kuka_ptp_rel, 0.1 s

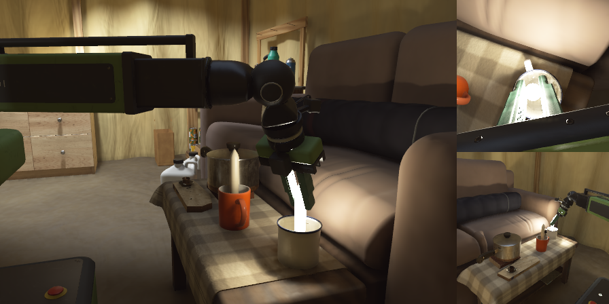R joints 25 90 24 -76 -61, 704 -190 127, 39 25 -88, 54 -84 0, 20. Torso joints 254. Camera 369 -776 359, 29 94 -20, 95 -30 0

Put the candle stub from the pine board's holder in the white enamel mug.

GRIP(0.3)
SET_torso({t1 -10.0})
